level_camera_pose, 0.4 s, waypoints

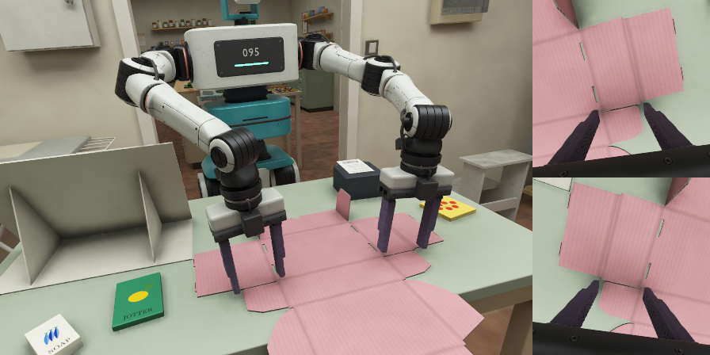R -43 401 486, 6 100 4, 93 -7 35, 80. L 262 400 566, -8 100 0, 98 8 16, 80. Base. Camera 1230, -3 38 93, 100 7 0
R489600372506600504593493535080 L566600392492600500598508516080 B500500500

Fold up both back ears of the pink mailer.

R489600371506600503593493535080 L566600391493600499599507515080
